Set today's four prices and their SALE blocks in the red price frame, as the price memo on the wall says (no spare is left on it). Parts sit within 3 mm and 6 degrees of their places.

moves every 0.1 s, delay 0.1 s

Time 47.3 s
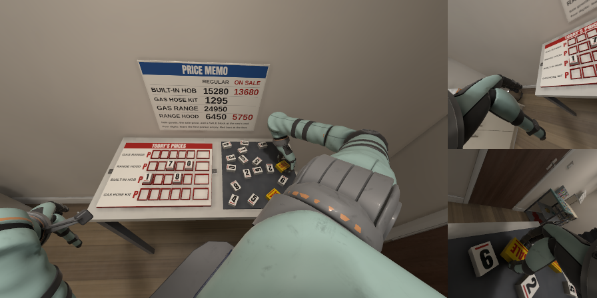C549 R571648358500600500555500416035t513516604i517563605m503563605e593574322 L416604278501600500573500431081t513510603i518411604m503410605e441620221 E453547

R473481499500505500500t500507499i500495499m500497499
R461487499500507500500t500506499i500496499e485498516
R449492499500509500500m500498500e478506519
R440495498500511500500e472509522
R437497498500511501500t501510499i500495500m500497500e468513521
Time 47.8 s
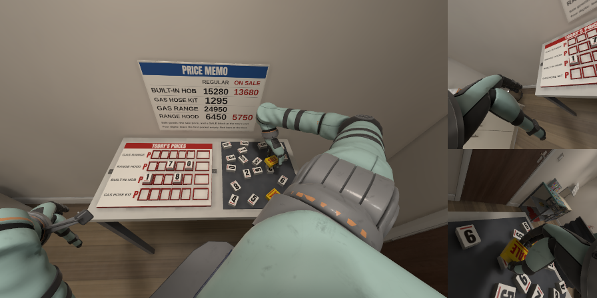C549 R551641358501600500544500410036t513514604i518563605m503563605e583573331 L416605278501600500573500431081t513510603i518411604m503410605e441620221 E453547

R436497498500511501500t501511498i500494499e464516520
R436498498500512501500e461518518
R436499498500512501500t500509499e460518515
R436498498500511501500t500508499i500494499e457517513
R436498498500511501500
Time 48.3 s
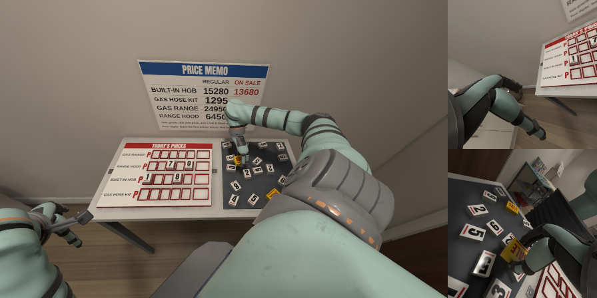C549 R516641357501600500523500403036t513515604i518563605m503564606e562581340 L416604278501600500573500431081t513510603i518411604m503410605e442620221 E453547

R438499498500511501500i500495499
R442500498501510501500
R454503498501508501500
R467506498500506501500
R480507498500504501500
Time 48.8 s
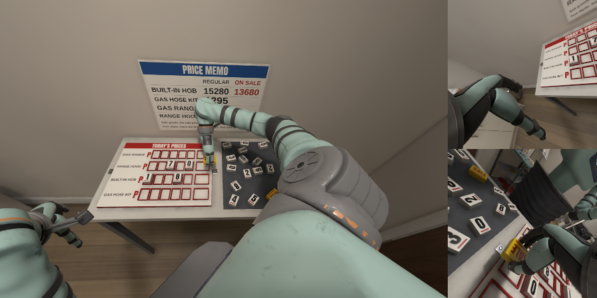C549 R487642357500600499506499400036t512515604i518563605m503564606e541587343 L417605278501600500573500431081t513510603i518411604m503410605e442620221 E453547

R491507498501502500500
R497504499501501500500
R499502499
hold
hold
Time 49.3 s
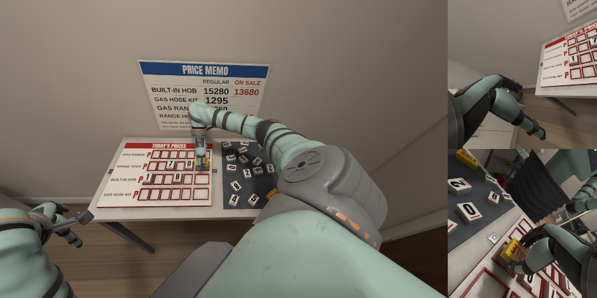C549 R482646357500600500503500400036t512515604i518563605m503564606e538589342 L417604278501600500573500431081t513510603i518411604m503410605e442620221 E453547

hold
R500503499
R500508498
R500509498
R500509499
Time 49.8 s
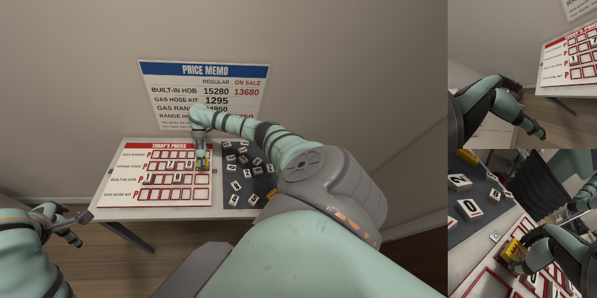C549 R482649357500600500503500400036t512515604i518563605m503564606e537591341 L417604278501600500573500431081t513510603i518411604m503410605e442620221 E453547

R500507499
R500504498t501506499i500496500m500498499
Rt500502500i500499500m500499500
Rt500499500i500501500m500501500
Rt500499500i500502500m500502501
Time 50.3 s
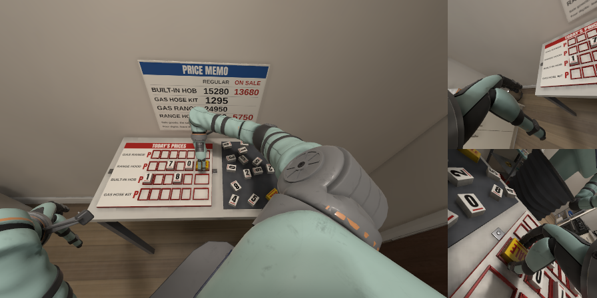C549 R482652357500600500503500400037t513513605i518563605m503563605e536592340 L417604278501600500573500431081t513510603i518411604m503410605e442620221 E453547

Rt500499500i500502500m500503501
Rt500498500i500503500m500504501
Rt500496500i500504500m500508501
Rt500496500i500504500m500509501
Rt500498500m500509501
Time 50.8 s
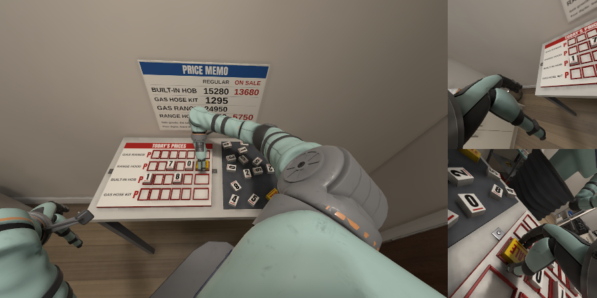C549 R482652357500600500503500400046t513510605i518568605m503569606e536592340 L417604278501600500573500431081t513510603i518411604m503410605e442620221 E453547

Rm500502500
Rm500499499
Rm500498499
R500496499
R500490499
R501484499500501500500
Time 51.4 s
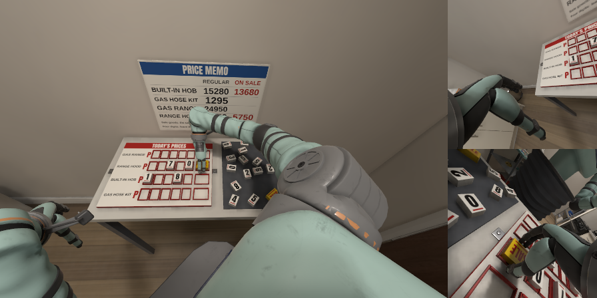C549 R482650357500600500503500400048t513509604i518569605m503570605e537591341 L417604278501600500573500431081t513510603i518411604m503410605e442620221 E453547

R505480501500504500500
R511479504500508500500
R520483509500515500500
R530488514500521500500
R539493518500527500500
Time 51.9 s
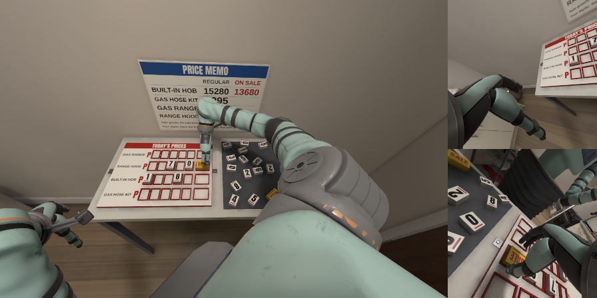C549 R491642361500600500481500402048t513509604i518569605m503570605e550586342 L417604278501600500573500431081t513510603i518411604m503410605e442620221 E453547

R545496521500532500500
R547497522500534500500e544495486
R546498523500534500500
R545500522500534500500
R542501520500531500500
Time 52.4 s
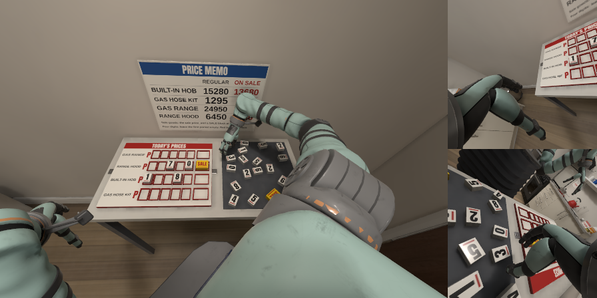C549 R516641374500600500426500433048t513509604i518569605m503570605e572582335 L416604278501600500573500431081t513510603i518411604m503410605e442620220 E453547

R535505516501525500500
R525508511501518500500
R514509506500510500500
R506510502500505499500
R502507500
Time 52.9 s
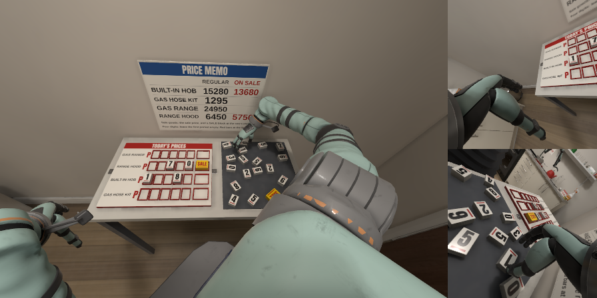C549 R528646380500600500409500458048t513509604i518569605m503570605e579582331 L416604278501600500573500431081t513510603i518411604m503410605e441620220 E453547

R501502499
hold
R500499498
hold
hold
R500502499
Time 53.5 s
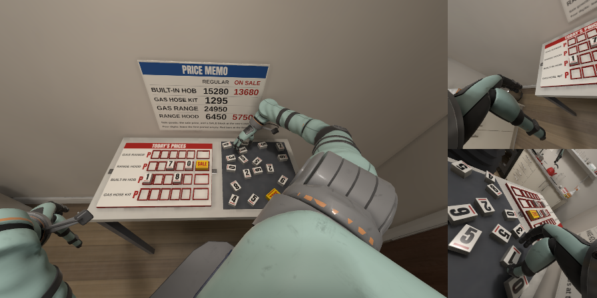C549 R528647380501600500409500458048t513509604i518569605m503570605e578583330 L416604278501600500573500431081t513510603i518411604m503410605e441620220 E453547

R500507499
R500509499
R500508498t500502500i500499500m500498500
R500506498t500505500i500497500m500499500
R500503499t500502500i500498500m500498500
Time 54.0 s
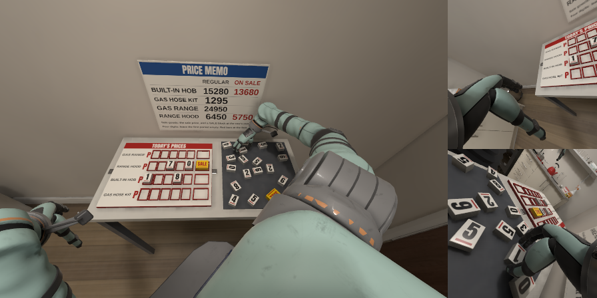C549 R528652380501600500409500458046t513510605i518568605m503569605e577586330 L416604278501600500573500431081t513510603i518411604m503410605e441620220 E453547

R500500499500500501500t500505500i500495500m500495500
Rt500504500i500495500
Ri500496500m500495500
Rt500506499i500496500m500499500
Rt501518496i499490498m500496499
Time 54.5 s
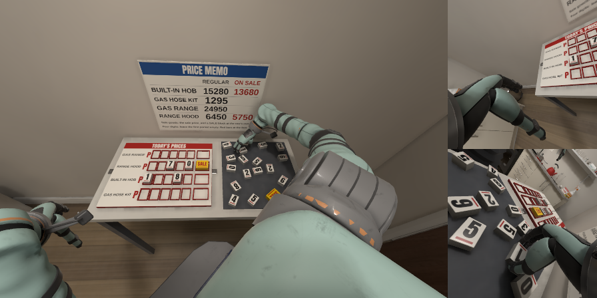C549 R528653380500600500409500458038t513514605i518564605m503564605e576587330 L416604278501600500573500431081t513510603i518411604m503410605e442620220 E453547

R500497499t502527492i499483496m500493498
R500490499t502522494i499485496
R499482498t502519495i500486497m501492498
R494478494500498500500t502516497i500487498m501493499
R488477490500495500500t501513497i500490498m500495499
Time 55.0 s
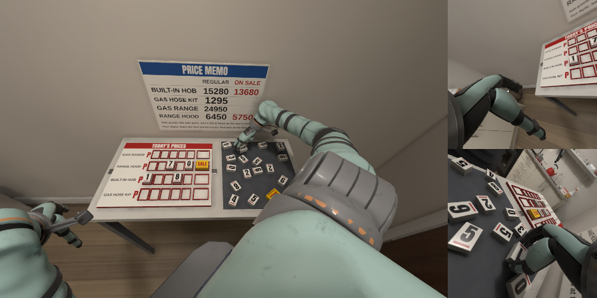C549 R527647379500600500410500457035t513516604i518563605m504564605e578583330 L416604278501600500573500431081t513510603i518411604m503410605e441620220 E453547

R477481484500491500500t501510499i499492499m500497500
R466486477500487500500t501508499i499494499
R456491470500484500500t500506499i500495499m500498499
R449495466500481500500i500496499m500498499
R445497464500479501500t500506499
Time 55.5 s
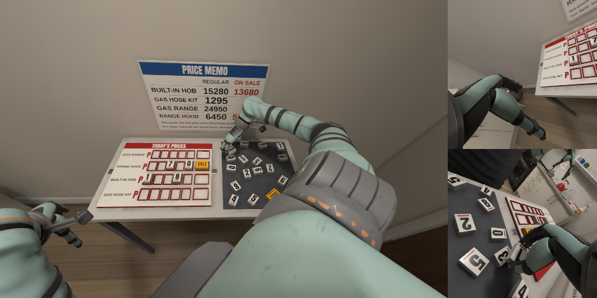C549 R507641366501600500424501435036t513515604i518563605m503564605e573583334 L416605278501600500573500431081t513510603i518411604m503410605e441620220 E453547

R445498463500479501500t501508499i500495499m500498500
R446498463499480500500t501512498i500492499m500497499
R446497464499480500500t501513498m500496500
R445497464500480501500m500496499
R445498463500480501500
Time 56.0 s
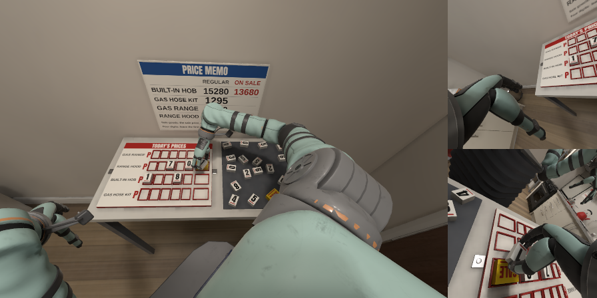C549 R477641347500600500455500411036t513515604i518563605m503564605e550590340 L416605278501600500573500431081t513510603i518411604m503410605e442620220 E453547

R446498463500479500500t501511498
R446498464500479500500m500497499
R448499465500481501500t501510499i499493499
R451500467500482501500
R461502473500486501500
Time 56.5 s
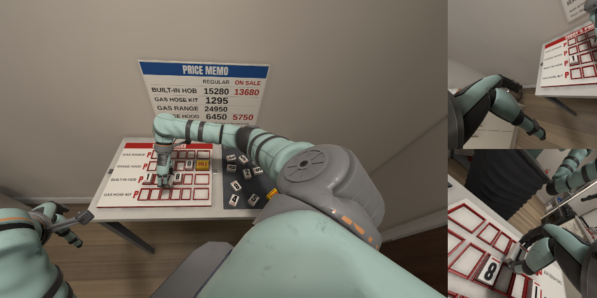C549 R448642328500600499492500400036t513515604i518563605m503564605e517592337 L417605278501600500573500431081t513510603i518411604m503410605e442620221 E453547

R473505480501490501500
R484506489501494501500t501509499i500494499
R493506494500497500500m500498500
R498504497t500508499
R500502499
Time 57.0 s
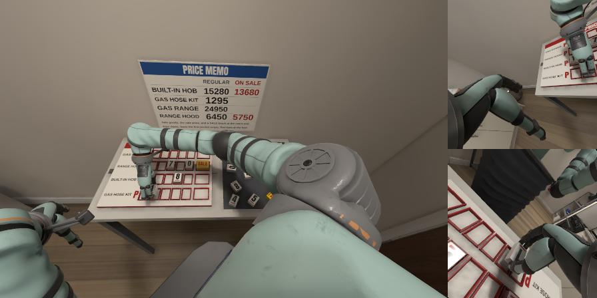C549 R439645322501600500503500400036t513515605i518563605m503564605e505593332 L417605278501600500573500431081t513510603i518411604m503410605e443620221 E453547

Rt500507499i500495500
hold
hold
R501503499500499501500t500506499i500496499
R502507499t500505499
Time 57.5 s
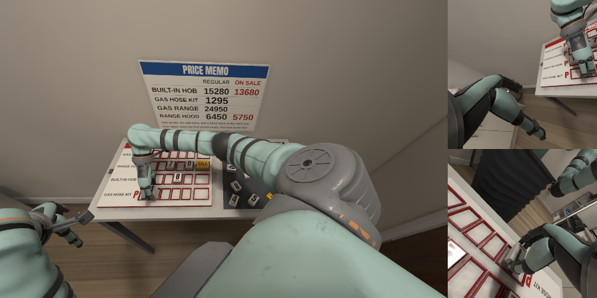C549 R439646322500600500504500400036t513515605i518563606m503564605e505593332 L417605278501600500573500431081t513510603i518411604m503410605e442620221 E453547

R501509499500499500500t500504499i500497499m500499499
R501509500t501506499i500496499
R501507500t501509499i500494500m500498500
R500503499t501508499i500495499m500498500
Rt500502500i500498500m500499500
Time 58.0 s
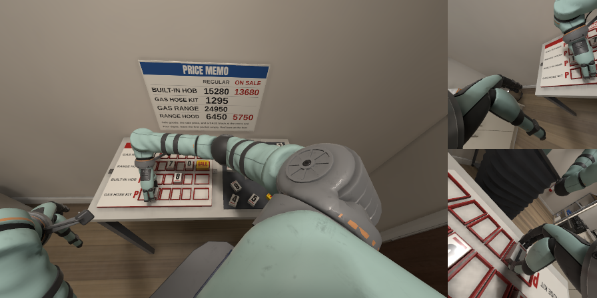C549 R439651323500600499504499400036t513515604i518563606m503564605e504595330 L417605278501600500573500431081t513510603i518411604m503410605e442620221 E453547

R500499499t500499500i500501500m500501500
Rt500498500
Rt500497500i500502500m500502500
Rt500497500i500503500m500503500
Rt500496500i500504500m500504500
Ri500504500
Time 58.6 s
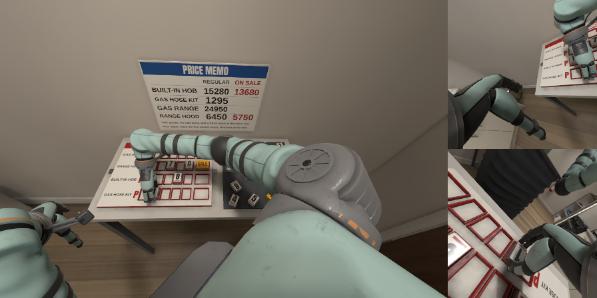C549 R439651323500600500504500400044t513511605i518567606m503567605e504595330 L417605278501600500573500431081t513510603i518411604m503410605e442620221 E453547

hold
hold
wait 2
R501497499
R501491499
R502484499
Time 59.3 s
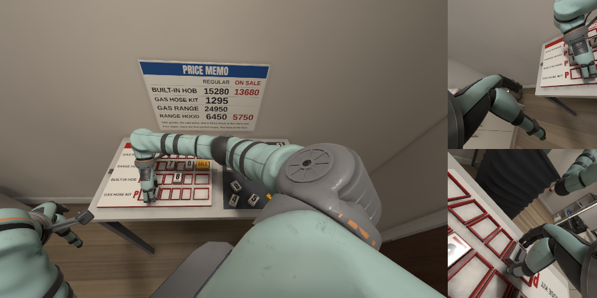C549 R439650323500600500504500400048t513509604i518569606m503569605e505595331 L417605278501600500573500431081t513510603i518411604m503410605e442620221 E453547

R506481501500499500500
R513481505500497500500
R523484511500496500500
R534489516500494500500
R545493521500492500500
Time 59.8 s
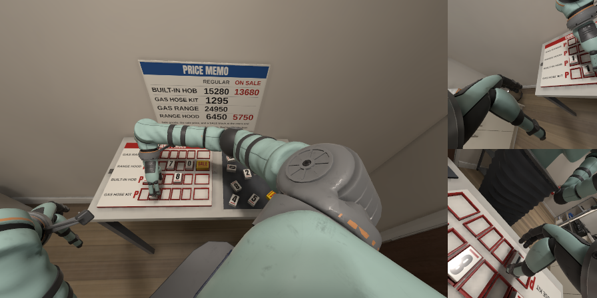C549 R449642327499600500511500401048t513509604i518570606m503569605e515591337 L417605278501600500573500431081t513510603i518411604m503410605e443620221 E453547

R552496525500490499500
R555498526500490499500
R555499526499490499500e540494508
R555499527499490499500
R555499527500489499500
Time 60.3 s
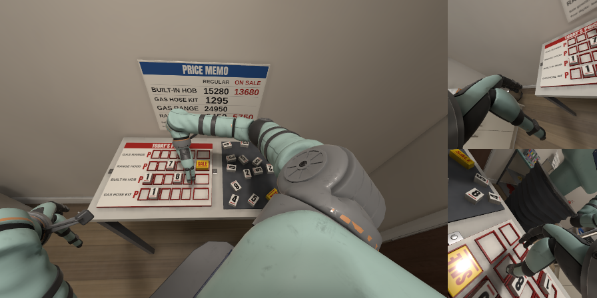C549 R478641342499600500529500404048t513509604i518570606m503569605e537587343 L417604278501600500573500431081t513510603i518411604m503410605e443620221 E453547

R555499526500489499500
R556499526500490500500
R555499526500490500500
R555499526501490499500
R553500526501490499500e526492495
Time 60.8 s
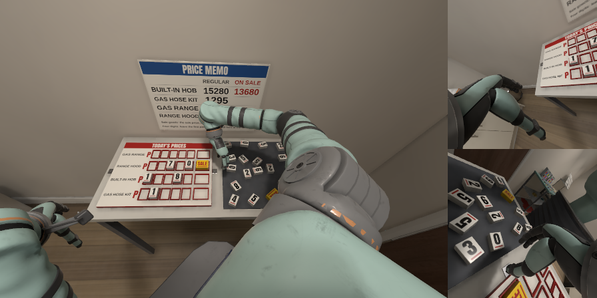C549 R508641357499600500547500412048t513509604i518570606m503569605e556580343 L417604278501600500573500431081t513510603i518411604m503410605e442620221 E453547

R550502524500491499500e522493495
R540505518500493499500e515493497
R528508513501494499500
R517509507
R508509503
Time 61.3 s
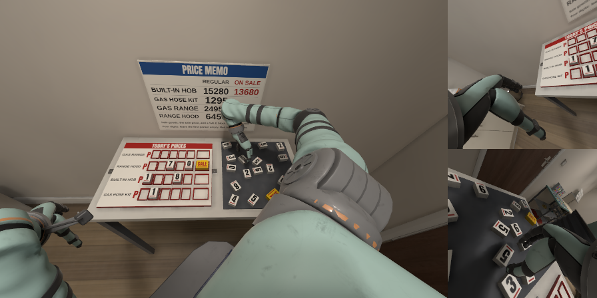C549 R527645367500600500557500418048t513509604i518570606m503569605e564578341 L416604278501600500573500431081t513510603i518411604m503410605e442620221 E453547

R503506500500499500500
R500503499
hold
hold
hold
R500503499
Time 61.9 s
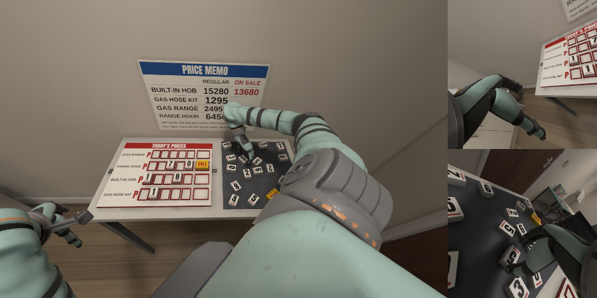C549 R528647367500600499558500419048t513509604i518570606m503569605e564580340 L416604278501600500573500431081t513510603i518411604m503410605e442620221 E453547

R500507500
R500509499
R500509499t500502500i500498500m500498500
R501506499t500505500m500499500
R500503498501500500500t500503500m500498500
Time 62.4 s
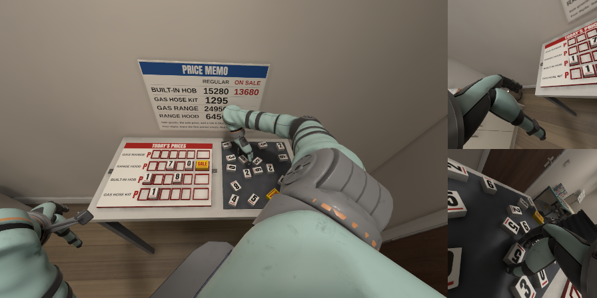C549 R528652367500600499558500419046t513510604i518569606m503568605e562584339 L416604278501600500573500431081t513510603i518411604m503410605e442620221 E453547

Rt500505500i500495500m500495500
R500499499t500504500
Rt500502500i500498500m501500500
Rt501511498i499493499m501497499
Rt501521495i499487497m500494498
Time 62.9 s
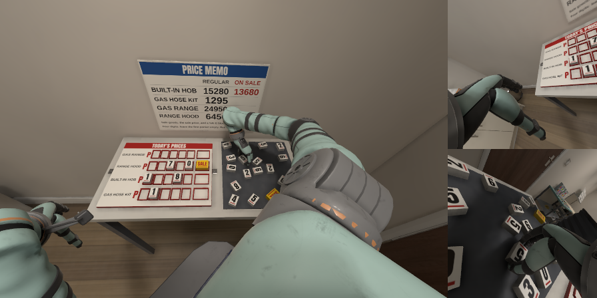C549 R528653367500600500558500419038t513514605i518565606m503565605e562584339 L416604278501600500573500431081t513510603i518411604m503410605e442620221 E453547

R500497499t502524494i499485496m500492498
R500490498t501521495i500485497m500492499
R499482498t501518496i500487498m500493499
R494477497500501500500t501516496i500489498m500494499
R487476497500503500500t501513497i499492498m500496499
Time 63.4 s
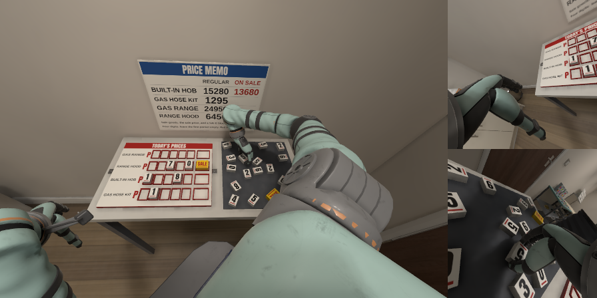C549 R528648367500600500558500418035t512516604i518563605m503564605e563580341 L416604278501600500573500431081t513510603i518411604m503410605e442620221 E453547

R475481495500506500500t501510498i500494499m500497499
R464487493500509500500t501508499i500495500
R452492492499512500500m500498500
R444495490499514500500i500494499m500497500
R442497489500514500500
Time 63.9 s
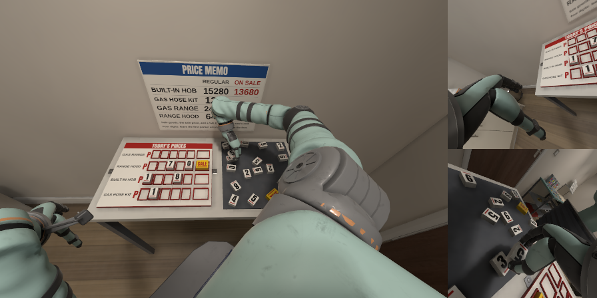C549 R508641364500600500544500410036t513516604i518564606m503564605e550579345 L416604278501600500573500431081t513510603i518411604m503410605e442620221 E453547

R442497489501514500500t500508499i500495499
R441497489501514501500t500507499m500498499
R441498489500514501500
R443499489500514501500t501508499
R447501490501513501500t501509499
